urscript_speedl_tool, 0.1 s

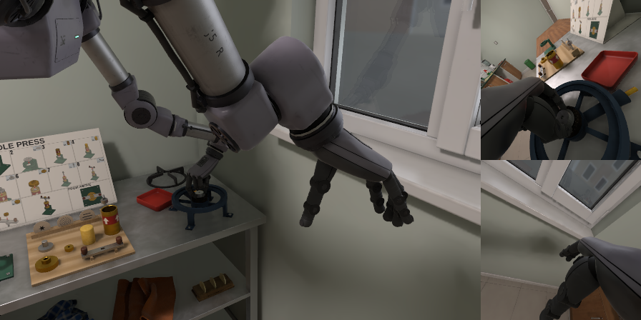R 146 262 446, 0 100 0, 98 0 21, 96, tips 15 -12 123, 26 105 124, 5 106 125, -16 106 122, -40 102 103. L -155 588 1169, 0 100 0, 82 0 57, 26, tips 15 -26 125, 22 -67 125, 5 -69 126, -11 -40 66, -27 -38 59. Base. Camera 674, 0 37 93, 100 1 0

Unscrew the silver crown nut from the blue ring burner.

speedl(in_tool([0.000, 0.000, 0.000, 0.00, 0.00, 0.00]), a=5) # right
rq_move(0) # right
set_thumb([0.000, 0.000, 0.000]) # right
set_index([0.000, 0.000, 0.000]) # right
set_middle([0.000, 0.000, 0.000]) # right
set_ring([0.000, 0.000, 0.000]) # right
set_little([0.000, 0.000, 0.000]) # right
speedl(in_tool([0.000, 0.000, 0.000, 0.00, 0.00, -0.39]), a=5) # left
rq_move(229) # left
set_thumb([0.010, -0.090, -0.035]) # left
set_index([-0.005, 0.046, -0.016]) # left
set_middle([0.000, 0.042, -0.020]) # left
set_ring([0.000, 0.000, -0.010]) # left
set_little([0.003, -0.001, -0.016]) # left
set_base([0.000, 0.000, 0.00])
